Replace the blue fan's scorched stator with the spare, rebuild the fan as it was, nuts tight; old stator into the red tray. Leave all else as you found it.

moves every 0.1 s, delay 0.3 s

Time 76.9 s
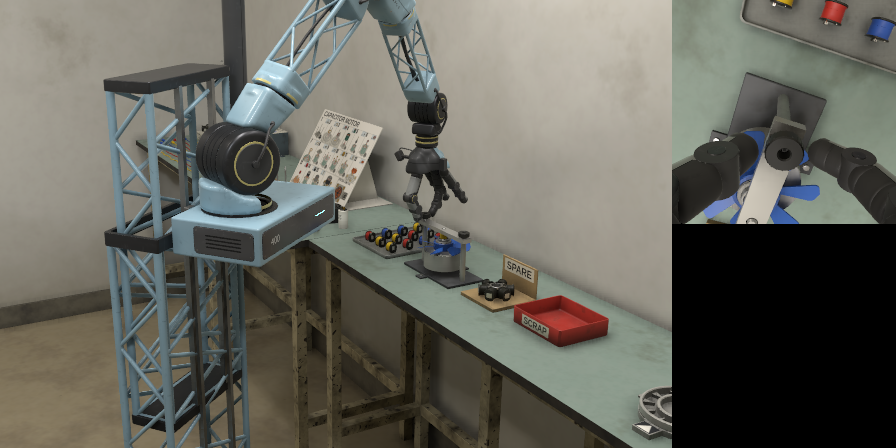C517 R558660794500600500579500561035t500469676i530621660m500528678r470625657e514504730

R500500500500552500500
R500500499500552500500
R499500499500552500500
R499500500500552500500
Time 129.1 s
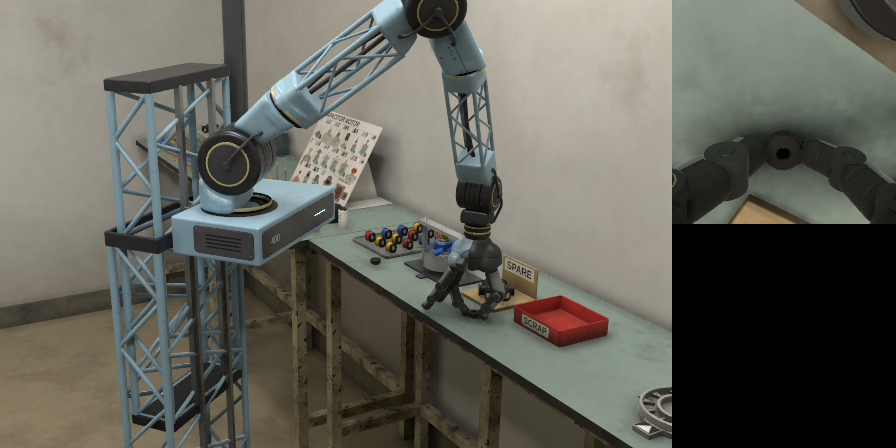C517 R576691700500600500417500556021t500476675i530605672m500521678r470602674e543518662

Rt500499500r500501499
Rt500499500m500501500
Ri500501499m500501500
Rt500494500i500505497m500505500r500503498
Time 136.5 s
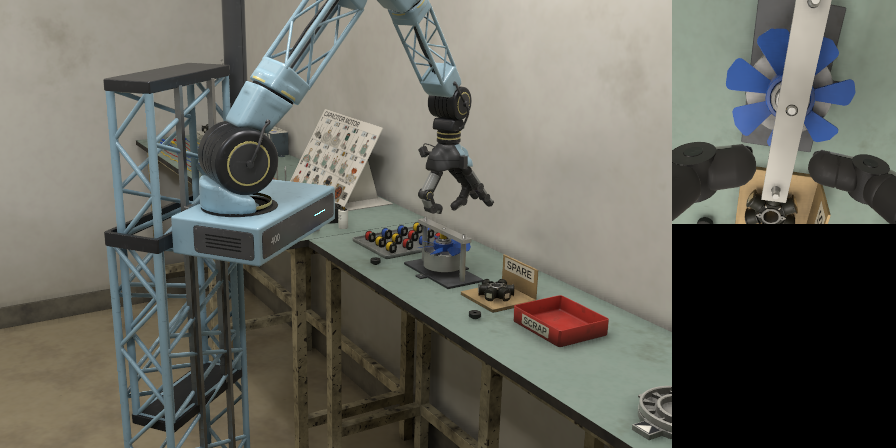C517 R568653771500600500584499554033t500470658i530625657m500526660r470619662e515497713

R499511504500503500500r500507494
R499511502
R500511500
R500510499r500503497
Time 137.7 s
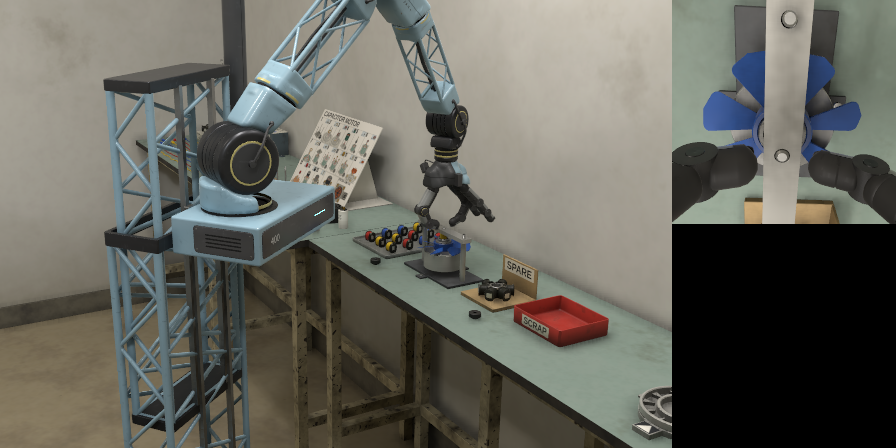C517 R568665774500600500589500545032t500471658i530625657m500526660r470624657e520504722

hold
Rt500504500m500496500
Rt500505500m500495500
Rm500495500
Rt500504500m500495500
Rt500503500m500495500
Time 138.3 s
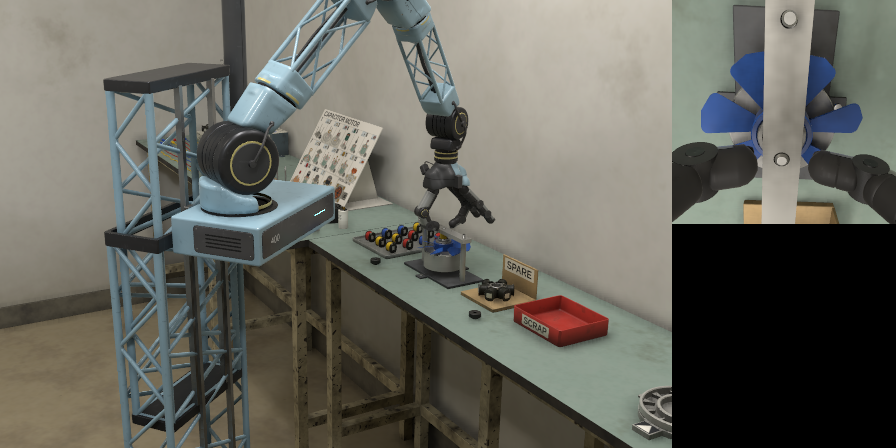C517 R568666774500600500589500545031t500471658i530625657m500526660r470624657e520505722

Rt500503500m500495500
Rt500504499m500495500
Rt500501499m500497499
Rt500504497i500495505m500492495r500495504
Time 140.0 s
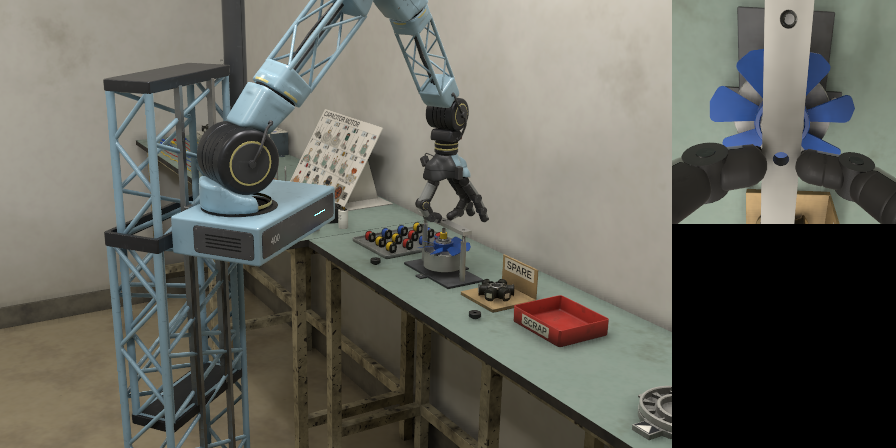C517 R568660774500600500589500545018t500477659i530603673m500518661r470603673e517501719

hold
hold
R498495497500496500500t500508495m500486492
R497492494500490500500t500507496m500488494
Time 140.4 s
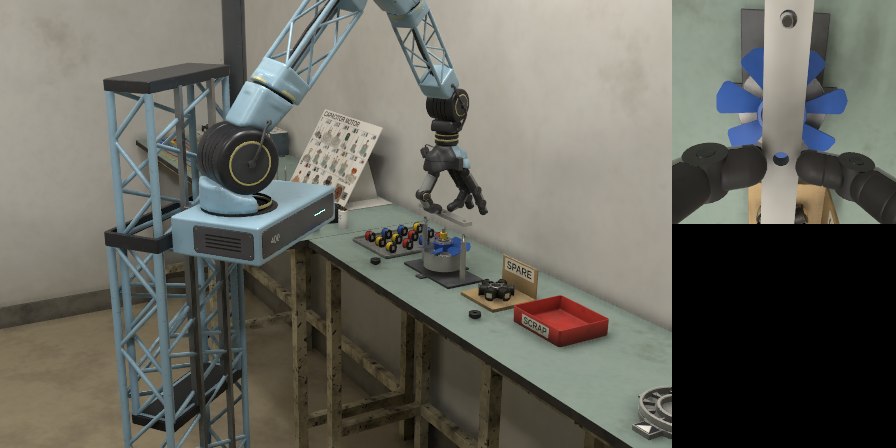C517 R568655774500600500589500545018t500477659i530600675m500518661r470599675e515499718

R496493489500480500500t500506497m500490495
R495498485500470500500t500505497m500491495
R493500479500460500500t500504498m500492496
R491499476500454500500i500501499m500493497r500501499
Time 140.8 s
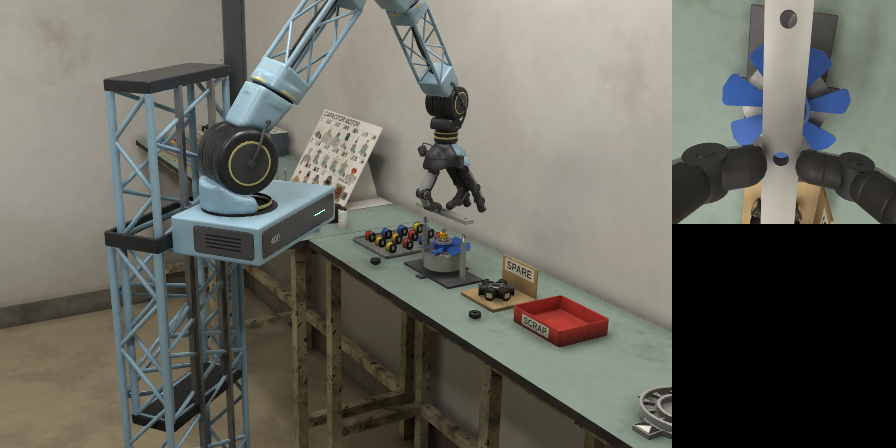C517 R567653773500600500584500554018t500477659i530600675m500518661r470599675e514498716

R490499474500451500500i500502498m500494497r500502499
R491500475500451500500t500503498i500503498r500503498
R491500476499452500500
R491499476499453500500i500503498r500503498
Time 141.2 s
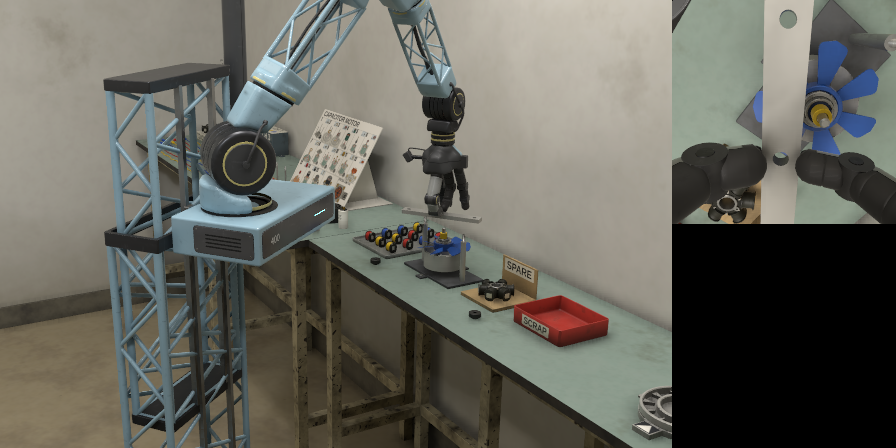C517 R564653764500600500538499592018t500477659i530600675m500518661r470599675e516496706

R490499476499452500500i500503498r500503498
R491500475500452501500i500503498m500495497r500504498
R491500475500452501500i500503498r500503498
R491500475500453500500
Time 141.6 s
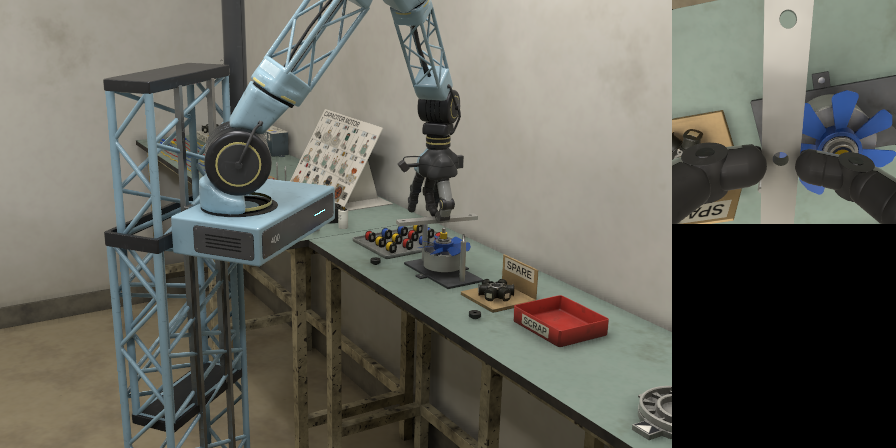C517 R560653754500600500468500595018t500476659i530603672m500518661r470602673e518495693

R490500476499452500500i500502499r500502499
R491499476499452500500e504505465
R492500476500453500500
R491500476500455500500
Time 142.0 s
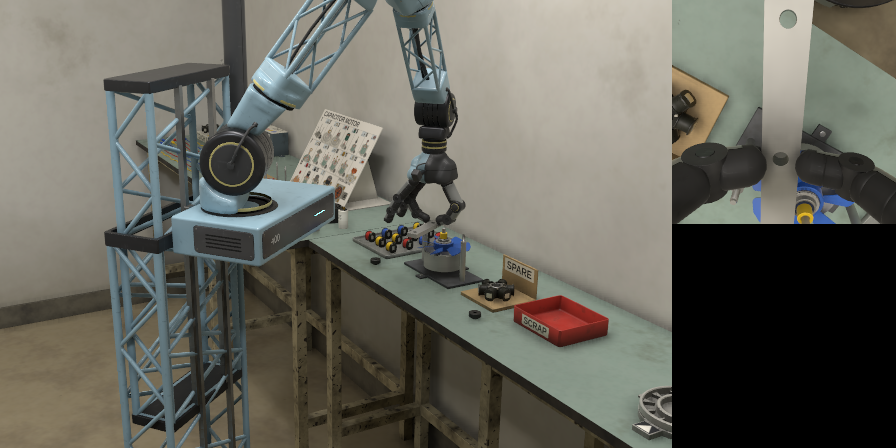C517 R556653743500600501414500551018t500476659i530606670m500518661r470606671e520495679

R491502479500458500500
R493509484499467500500i500501500r500501499
R496518488499477500500
R498532494500487500500
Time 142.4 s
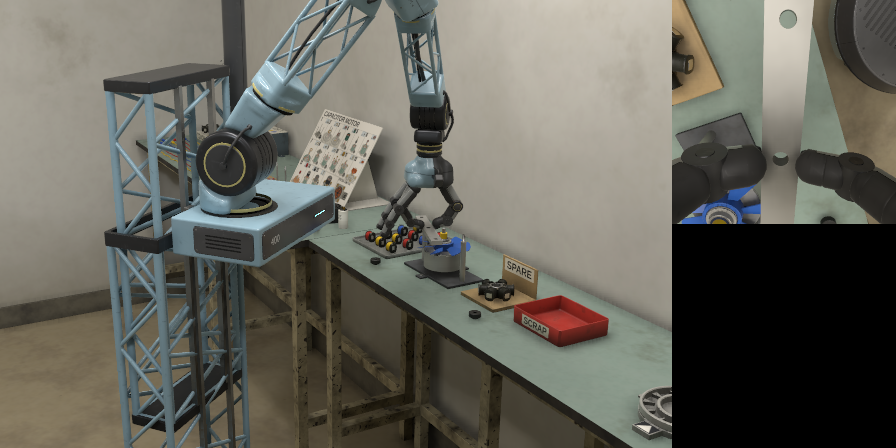C517 R552653733500600500401500484018t500476659i530607670m500518661r470607670e521497664

R499543498
R499550500i500501499
R499550500
R499546500
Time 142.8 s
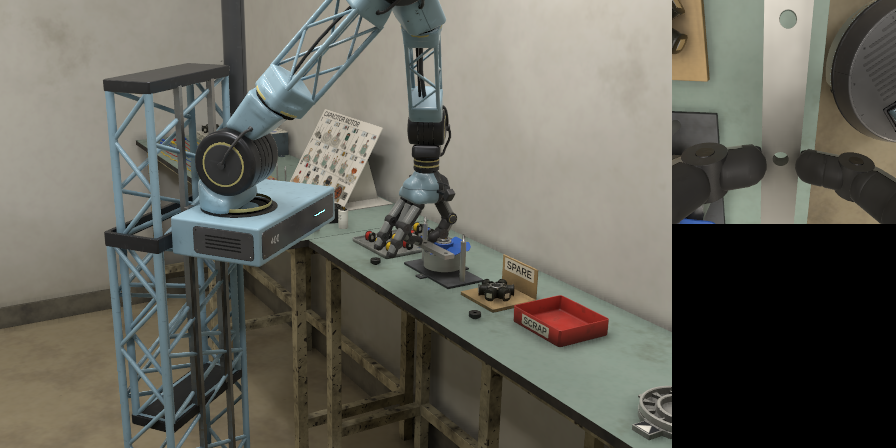C517 R550663729500600500411500455018t500476659i530608670m500518661r470608669e527502659

R500540500500500500500i500499500r500499500
R500531500e519522516
R500523500e514517511
R499515500
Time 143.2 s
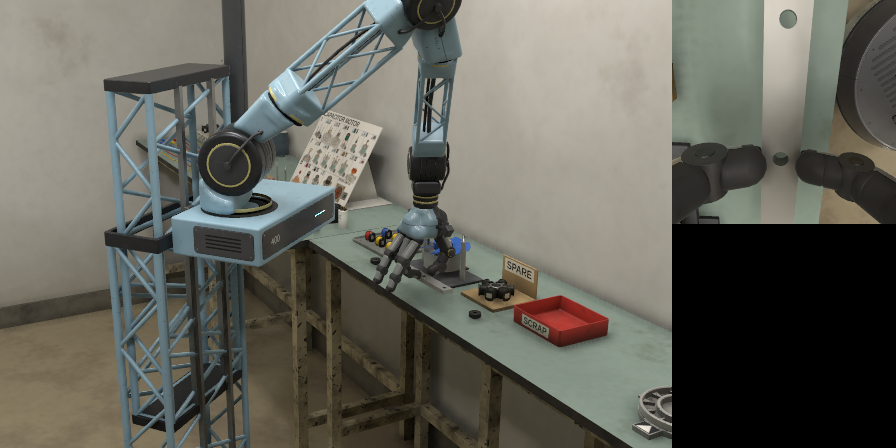C517 R550684729499600500410499455018t500476659i530609669m500518661r470608669e541514669

R499511500
R500506500
hold
hold
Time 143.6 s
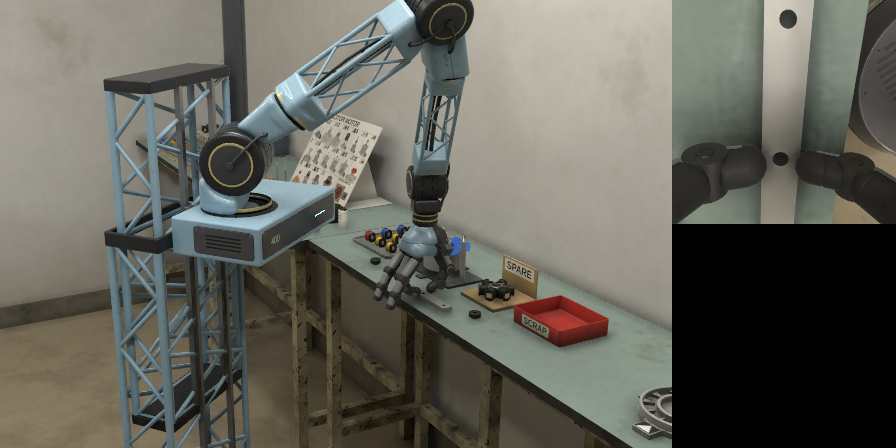C517 R550693729499600500411499455018t500476659i530607669m500518661r470607669e547522674

Rt500502499m500496498
Rt500501499m500498499
Rt500499500m500501500
hold
Rt500499500m500502500
Rt500497500i500506496m500505500r500506496
Rt500494500i500511492m500508500r500511493
Rt500495500i500512492r500511492
Rt500497500i500510493r500510493
Ri500507494r500508494
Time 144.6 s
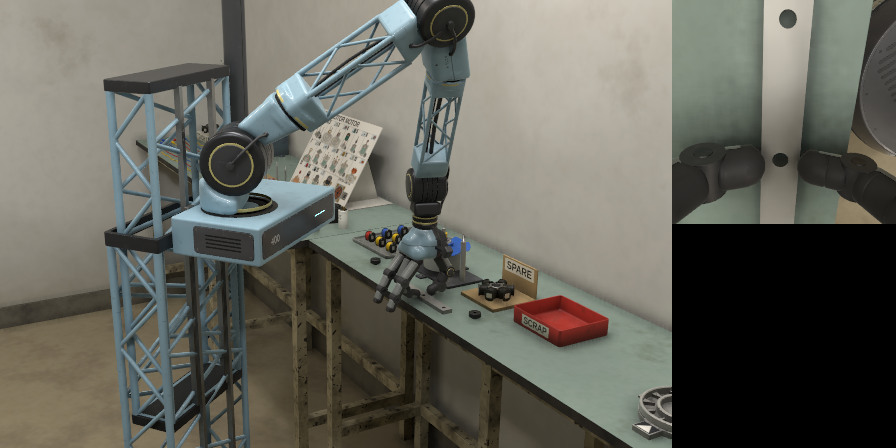C517 R550694729500600500410500455021t500475658i530608669m500520660r470608669e548523675

Ri500504496
hold
R500499500t500501500r500501499
R500492500i500501499
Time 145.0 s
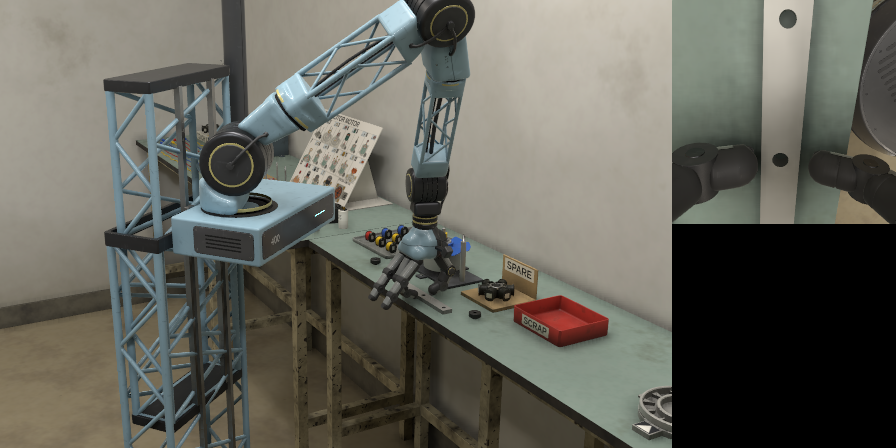C517 R550694729500600500410500455032t500471658i530621660m500526660r470622659e548523675

R500482500
R500469499
R500458499
R500451500
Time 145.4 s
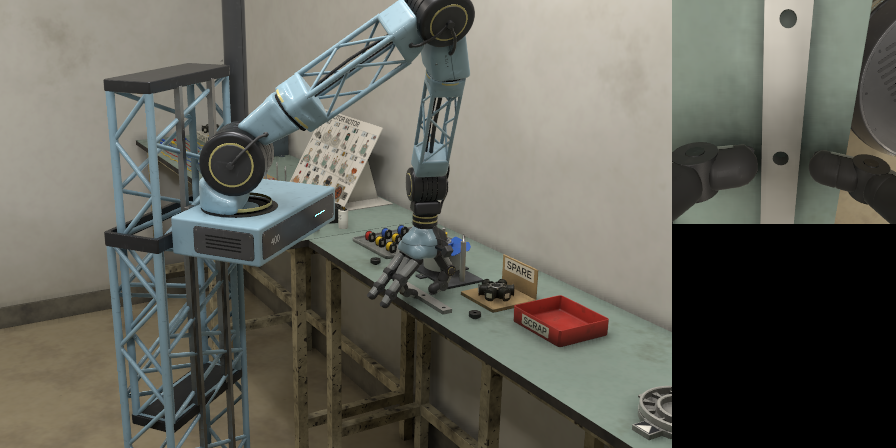C517 R550693729500600500411500455032t500471658i530624657m500526660r470624658e547522674

R500447500
R500449500
R500455499
R500467500r500502498
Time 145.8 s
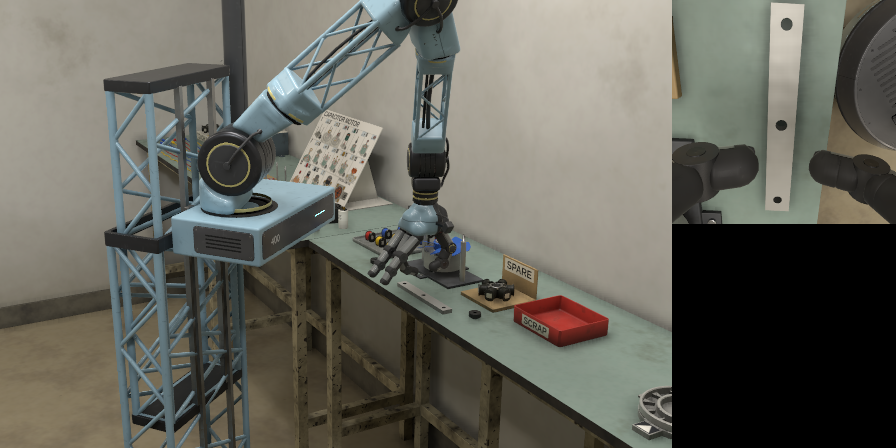C517 R550677729500600500410500455032t500471658i530624657m500526660r470623658e537510667

R500477500
R500488500
hold
hold
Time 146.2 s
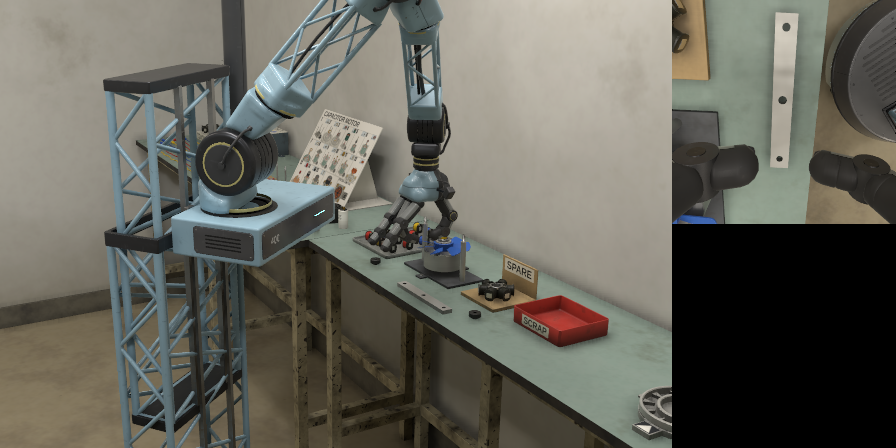C517 R550658729500600500411500455032t500472658i530624657m500526660r470623658e524500659

hold
hold
Rt500494506i500496504m500506506r500499501
Rt500476517i500486511m500525516r500489508
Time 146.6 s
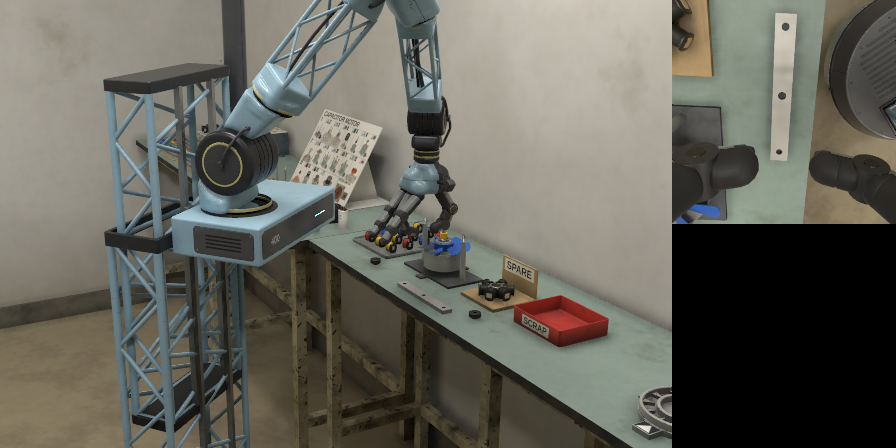C517 R550655729500600500411500455032t500471658i530624657m500526660r470623659e522499658

Rt500456520i500475518m500548519r500479515
Rt500446512i500471517m500553511r500472516
Rt500457503i500478512m500535503r500478512
Rt500474497m500516498r500486506
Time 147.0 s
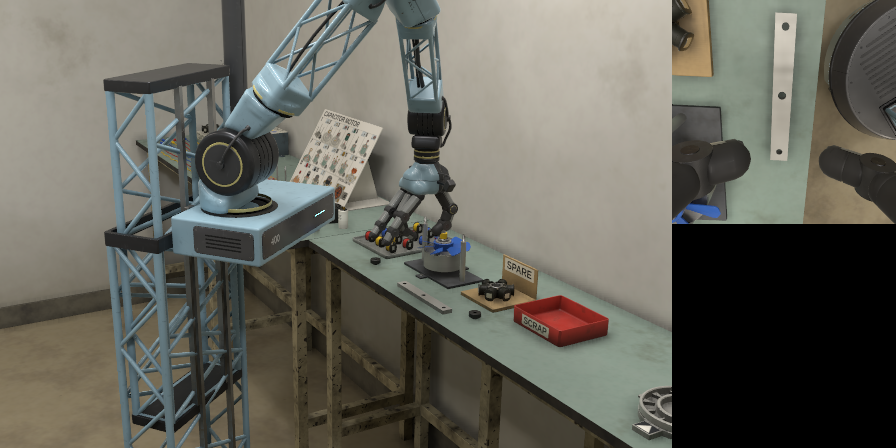C517 R550655729499600500411500455058t500459669i530617663m500541672r470617664e522499658

Rt500488497m500509498
hold
R500500501500501500500
R501500505500508500500
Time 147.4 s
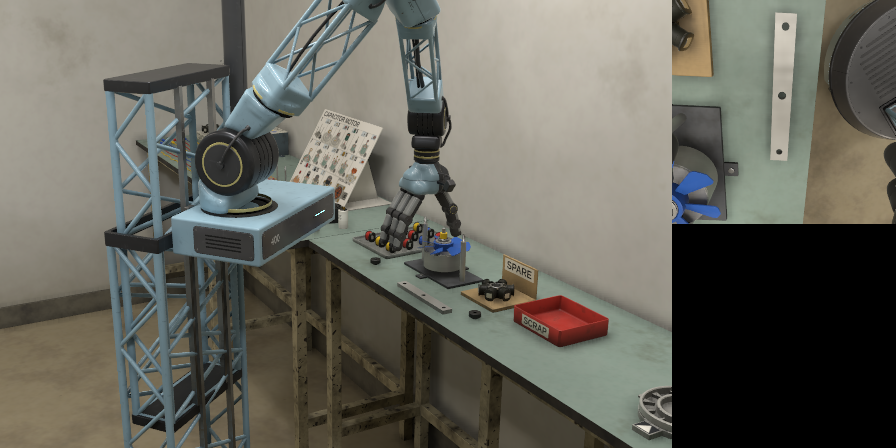C517 R550655729499600500411500455152t500410677i530592678m500585679r470592678e522499658

R503499511500518500500
R504499520500530500500
R505499526500540500500
R506499529500545500500
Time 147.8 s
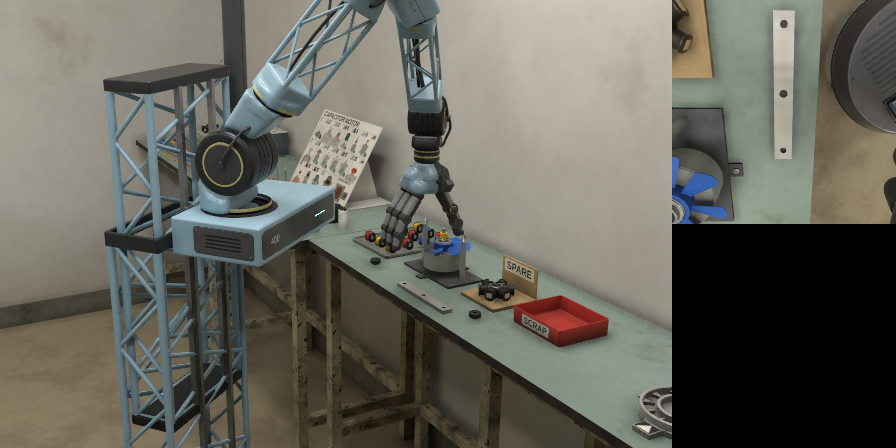C517 R550655730499600500407499463152t500407676i530591678m500591678r470590678e523498659

R507498530500546500500
R506499529500546500500
R506499529500546500500
R506498530500546500500
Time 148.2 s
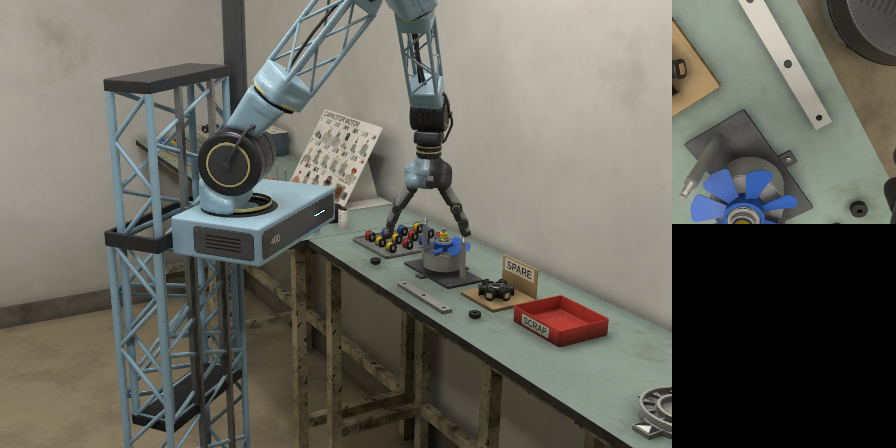C517 R553655741499600500402499521152t500407676i530591678m500591678r470590678e522497672

R506498530501547500500
R506499530501547500500
R506499531500547500500
R506498531500548500500
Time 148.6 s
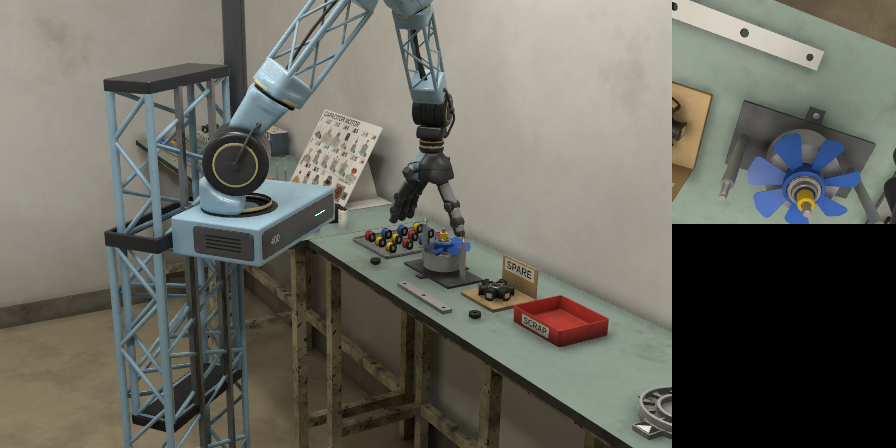C517 R556654754499600500438500579152t500407676i530591678m500591678r470590678e521496687

R506498531500548499500
R506499530500548499500
R506499530500546500500
R506499528501543500500
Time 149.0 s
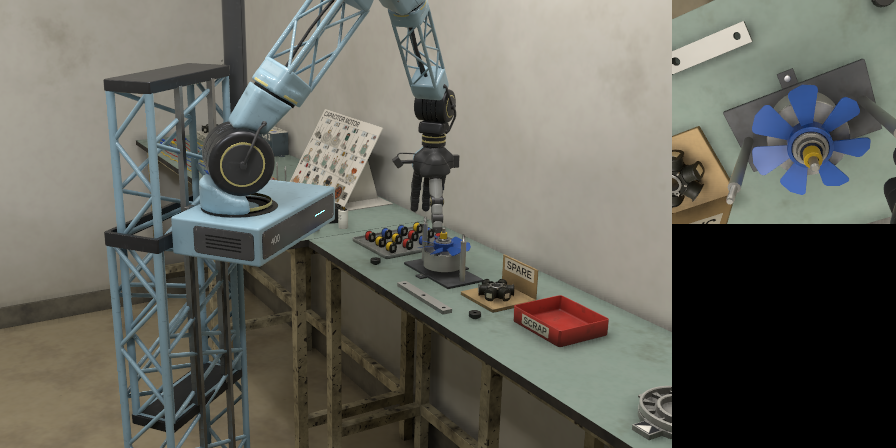C517 R559654767499600500505500600152t500407676i530591678m500591678r470590678e518497702

R504499522501535499500
R502499515500525499500
R502499509500514500500
hold
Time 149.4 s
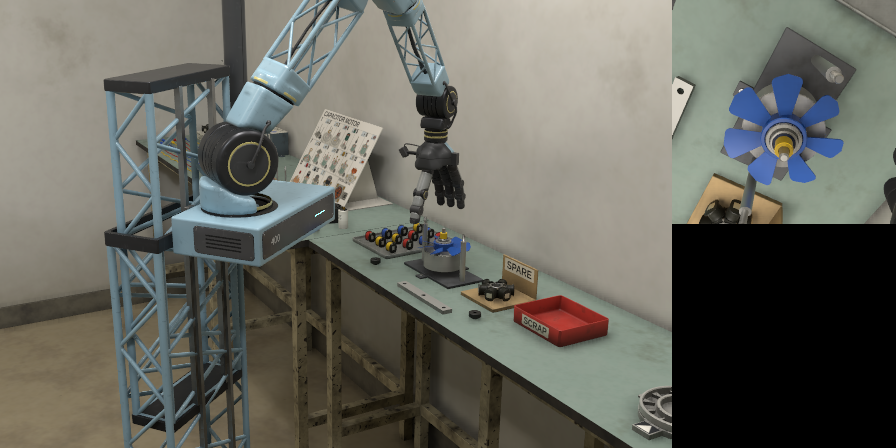C517 R562653779500600500565500576152t500407676i530591678m500591678r470590678e515498715

hold
hold
R505503493t500501500i500499500m500499500r500499500
R511509486t500502501r500499500
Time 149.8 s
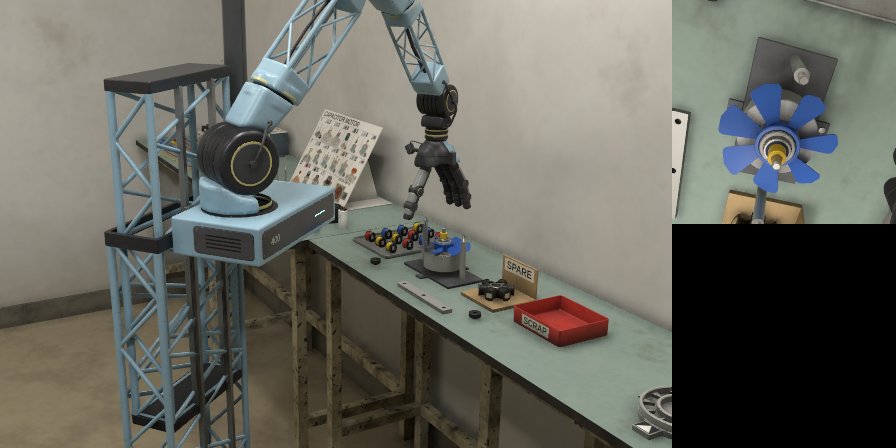C517 R562653782500600500578500563152t500407676i530591678m500591678r470590678e514499720

R514517482t500504502i500498501m500498501r500498501
R513523483t500502500i500499500m500498500r500499500
R509529489t500501500i500500499m500499500
R505531494t500502500i500499500m500498500r500499500
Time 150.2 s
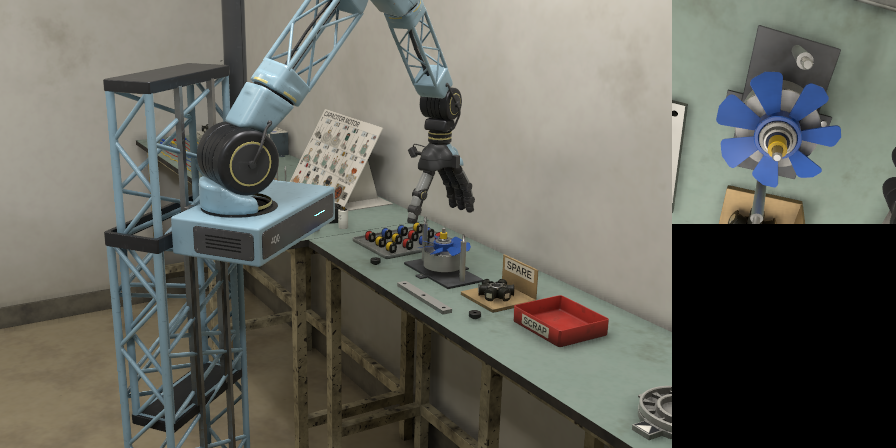C517 R565656779500600500577500563152t500408676i530590678m500590678r470589678e515500719

R501532498t500500499
R500532500t500501500
R500532500t500502501i500498501m500499501r500499501
R500531500t500499500i500501500m500501500r500501500
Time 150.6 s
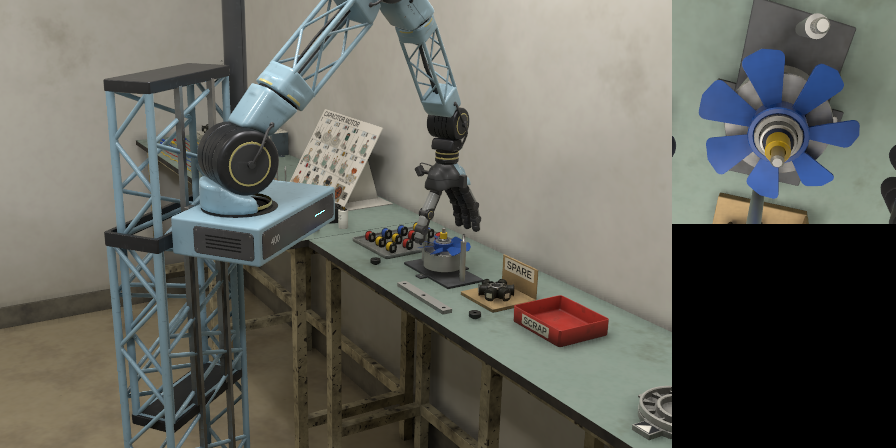C517 R568668775500600500577500563152t500410677i530589678m500588678r470588678e522506721

R500526500t500500499i500499499r500500499
R499519499t500499499m500500499
R499510499
R500503500
